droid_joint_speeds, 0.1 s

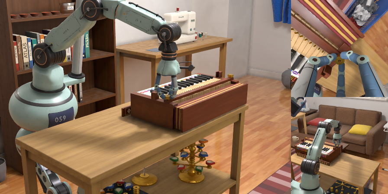R joints -13 37 63 -2 71 93, 583 141 138, -1 0 -100, 20 -98 -1, 18, tips 0 -16 146, 16 2 145, -12 14 146. Torso joints 162. Base. Camera 1548 -1010 602, -66 69 -30, 73 69 -1

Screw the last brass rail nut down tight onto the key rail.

[0.00, 0.02, -0.02, 0.00, 0.01, 0.00, 0.89, -0.005, -0.081, 0.035, 0.121, -0.001, 0.050, -0.085, 0.116, 0.060, 0.000, 0.000, 0.000, 0.00]
